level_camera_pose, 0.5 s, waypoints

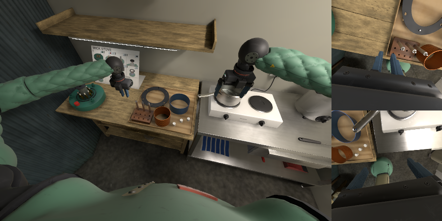R 305 432 424, 0 100 0, 100 0 -9, 110. L -259 572 557, 0 100 0, 97 0 -23, 22. Base. Camera 1556, 0 80 60, 100 0 0
R576608356500600500600500491110 L435643389500600500597500477022 B500500500

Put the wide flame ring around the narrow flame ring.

R577608356 L475652376500600500597500477022
